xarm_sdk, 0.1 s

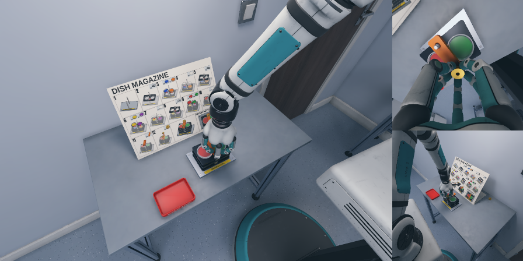R 417 321 113, 0 0 -100, -99 -10 0, 24, tips 0 -19 147, 20 -7 148, 12 16 148, -11 16 148, -19 -5 148. Base. Camera 105 537 687, 57 -24 -78, -39 -92 0
arm.set_servo_cartesian([417.2, 321.4, 113.1, -179.9, 0.1, -84.1])
arm.set_gripper_position(127)
arm.move_thumb(0.0, -19.5, 147.4)
arm.move_index(19.7, -6.9, 147.8)
arm.move_middle(12.2, 15.9, 147.7)
arm.move_ring(-11.4, 16.4, 148.1)
arm.move_little(-18.8, -5.2, 148.0)
base.move(0.0, 0.0, 0.0)

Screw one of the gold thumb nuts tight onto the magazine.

arm.set_servo_cartesian([417.2, 320.6, 112.0, -179.9, 0.0, -109.6])
arm.set_gripper_position(39)
arm.move_thumb(0.0, -12.5, 143.4)
arm.move_index(9.7, -2.9, 141.8)
arm.move_middle(5.2, 7.8, 141.7)
arm.move_ring(-5.4, 7.4, 142.1)
arm.move_little(-9.8, -3.2, 142.0)
base.move(-0.1, -0.1, 0.0)
